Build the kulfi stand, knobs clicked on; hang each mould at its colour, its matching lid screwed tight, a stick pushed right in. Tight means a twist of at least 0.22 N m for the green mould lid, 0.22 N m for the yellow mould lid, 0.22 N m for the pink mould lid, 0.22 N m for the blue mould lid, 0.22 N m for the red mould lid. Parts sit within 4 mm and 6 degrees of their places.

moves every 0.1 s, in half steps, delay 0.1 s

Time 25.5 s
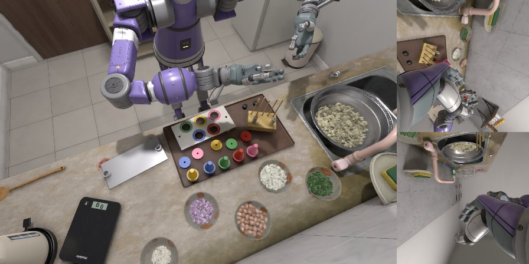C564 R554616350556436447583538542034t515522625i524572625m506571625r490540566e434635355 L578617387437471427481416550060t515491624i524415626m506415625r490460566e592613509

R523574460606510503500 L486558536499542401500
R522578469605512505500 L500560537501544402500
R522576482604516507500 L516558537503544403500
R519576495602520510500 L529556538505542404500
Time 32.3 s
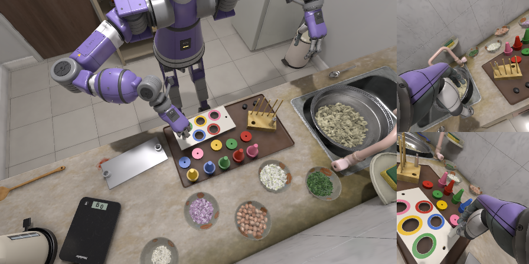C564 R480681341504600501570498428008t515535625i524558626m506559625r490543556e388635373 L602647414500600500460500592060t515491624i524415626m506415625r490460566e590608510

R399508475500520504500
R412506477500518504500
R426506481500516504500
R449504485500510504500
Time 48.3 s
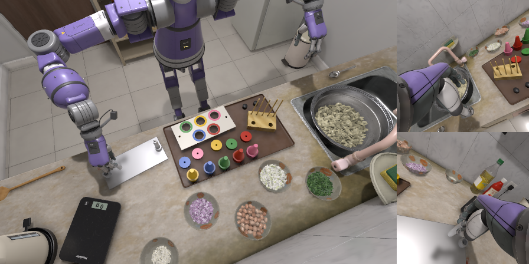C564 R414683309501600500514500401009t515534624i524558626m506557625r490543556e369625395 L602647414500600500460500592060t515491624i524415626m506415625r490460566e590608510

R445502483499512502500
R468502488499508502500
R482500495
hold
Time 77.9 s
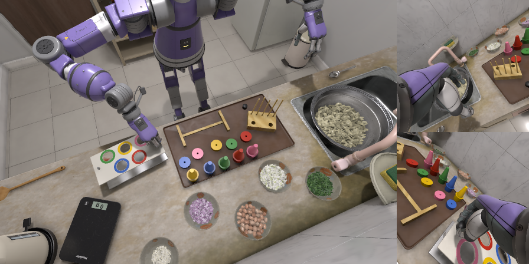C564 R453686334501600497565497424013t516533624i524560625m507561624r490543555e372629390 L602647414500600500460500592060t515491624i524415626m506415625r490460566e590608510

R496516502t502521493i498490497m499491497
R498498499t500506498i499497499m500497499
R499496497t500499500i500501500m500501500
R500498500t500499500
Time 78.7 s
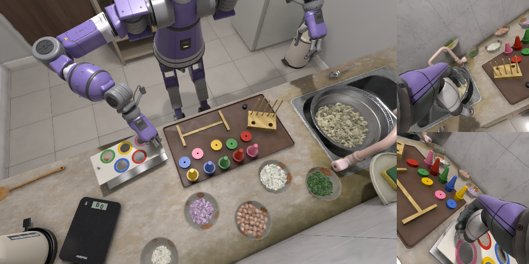C564 R453686334500600499565499424020t516529624i525564625m507565625r490543555e372629390 L602647414500600500460500592060t515491624i524415626m506415625r490460566e590608510

Ri499506500m500506501r500499505
R500500500t500498500m500502500r500499505
R500494500r500499505
R500486500r500499505
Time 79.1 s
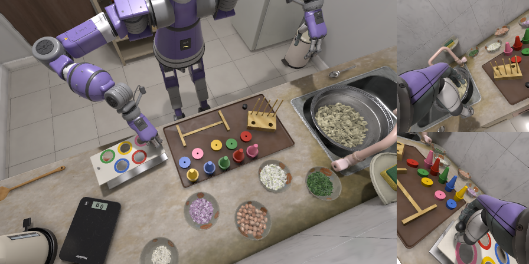C564 R453685334500600499565499424033t515523624i524571625m507571625r490541562e372629390 L602647414500600500460500592060t515491624i524415626m506415625r490460566e590608510

R509478505499498502500
R520474509498494503500t500498500i500502500m500502500e507492488
R539474520498490503500
R558478531497488505500i500501500
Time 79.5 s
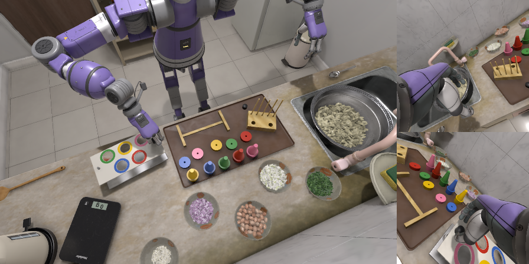C564 R456680336499600498567499426035t515522624i524572625m507572625r490540566e372628389 L602647414500600500460500592060t515491624i524415626m506415625r490460566e590608510

R576488541497484510500
R589496546497482510500
R597500549497480510500
R594500549497478510500e581516431
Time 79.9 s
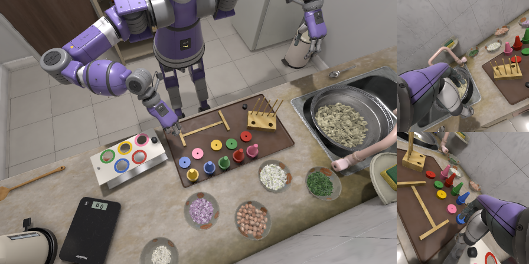C564 R473678345493600495576502435037t515521624i524573625m507573625r490540566e381631379 L602647414500600500460500592060t515491624i524415626m506415625r490460566e590608510

R593500551498478508500e588508435
R593502551499480509500
R596502550500480507500
R596502550501480505500
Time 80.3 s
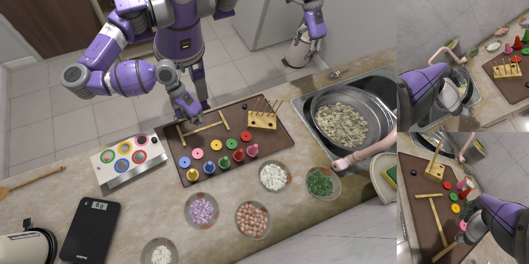C564 R493678355487599492585507447037t515521624i524573625m507573625r490540566e400634364 L602647414500600500460500592060t515491624i524415626m506415625r490460566e590608510

R594500549502480504500
R594500549501478503500
R594500549502478501500e602500483
R592500548504480500500e597498491
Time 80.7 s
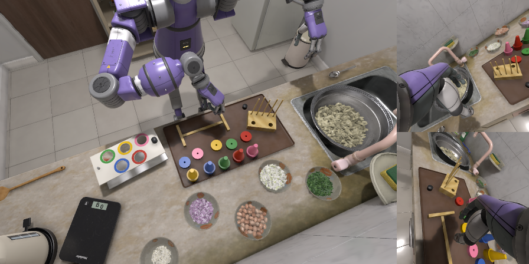C564 R513678366485598491592510462037t515521624i524573625m507573625r490540566e424636356 L602647414500600500460500592060t515491624i524415626m506415625r490460566e590608510

R591500550505480499500e593502498
R591500550505480496500e590506503
R592500548505480496500e587506509
R590500547506480494500e582508515
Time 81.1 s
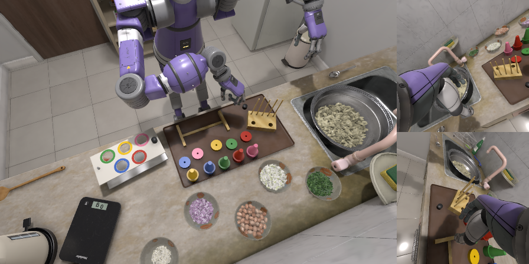C564 R533678377487599492597511476037t515521624i524573625m507573625r490540566e445636355 L602647413500600500460500592060t515491624i524415626m506415625r490460566e590608510

R585508544507478492500e570512519
R570524538507478492500
R551544527508480491500
R534564517508480491500
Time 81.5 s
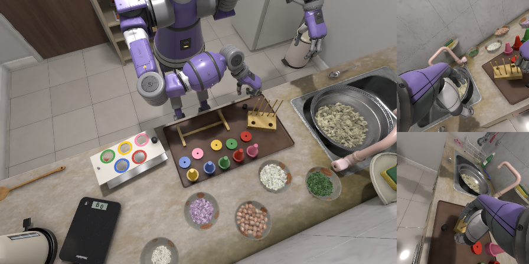C564 R551681386492600496599507492037t515521624i524573625m507573625r490540566e461639359 L602647414500600500460500592060t515491624i524415626m506415625r490460566e590608510

R517570507506482490500
R503570502505486491500
R498556499503490495500
R498538499502492497500
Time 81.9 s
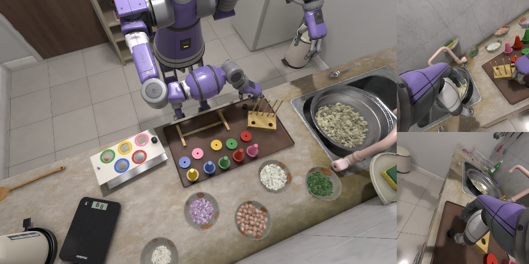C564 R554696388498600500600502505037t515521624i524573625m507573625r490540566e460649362 L602647413500600500460500592060t515491624i524415626m506415625r490460566e590608510

R500518500
hold
R500500500
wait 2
R500506500
R501512498
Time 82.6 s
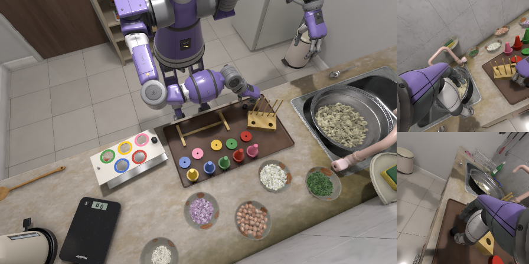C564 R554699388500600500600500507037t515521624i524573625m507573625r490540566e459652363 L602647414500600500460500592060t515491624i524415626m506415625r490460566e590608510

R501520498
R500526500t500502500i500498500m500499500
R498532499t500505500i500495500m500496500e495512504
R498532499499500497500i500495500e495512504
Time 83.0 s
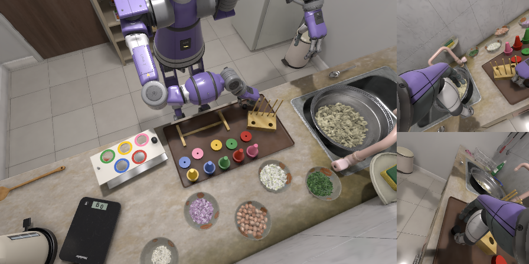C564 R554703388500600500600500507036t515521624i524572625m507573625r490540566e459654364 L602647414500600500460500592060t515491624i524415626m506415625r490460566e590608510

R500522500t500504500i500495500m500496500
Rt500504500i500495500m500496500
R500500500i500495500m500496500
Rt499504500i500495500m500496500
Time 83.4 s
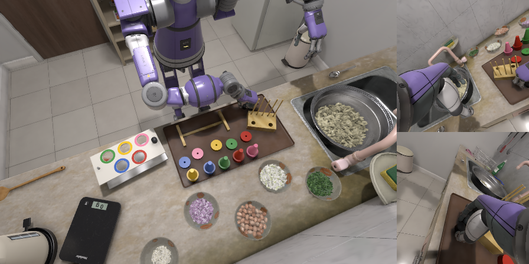C564 R555708388501600500600499507025t516527624i524566625m507568625r490540566e458656364 L602647413500600500460500592060t515491624i524415626m506415625r490460566e590608510

Rt499504500i500495500m500496500
Rt500499500i500499500m500496500
Rm500496501
Rm500495500
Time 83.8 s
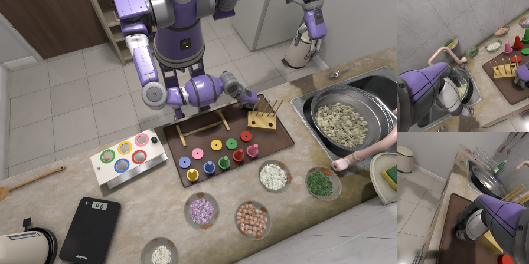C564 R554708388501600500600499507019t514529625i524562626m507563625r490540566e458656364 L602647414500600500460500592060t515491624i524415626m506415625r490460566e590608510

R500502500t501512497i499493498m499497498
Rt502523493i498489496m499494496r500500497
Ri498490497
Rt502522492i498489496m500492496r500500497
